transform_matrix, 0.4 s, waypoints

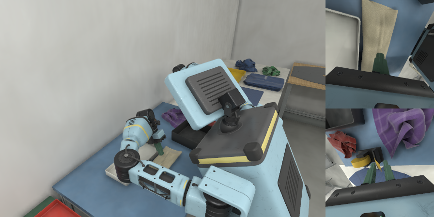R 554 -496 125, -33 0 -94, 94 1 -33, 22. L 444 2 66, -43 0 -90, -90 0 43, 0. Base. Camera -28 707 821, 47 -72 -50, -84 -54 -1
right matrix: -0.011 0.943 -0.334 0.554 1.000 0.012 0.002 -0.496 0.006 -0.334 -0.943 0.125; gripper: 0.022
left matrix: -0.005 -0.903 -0.429 0.444 -1.000 0.004 0.004 0.002 -0.002 0.429 -0.903 0.066; gripper: 0.000
base: 0.000 0.000 0.000

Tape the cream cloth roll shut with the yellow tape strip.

right matrix: -0.010 0.942 -0.335 0.552 1.000 0.012 0.003 -0.497 0.007 -0.335 -0.942 0.120
left matrix: -0.006 -0.823 -0.568 0.459 -1.000 0.004 0.006 0.003 -0.003 0.568 -0.823 0.075
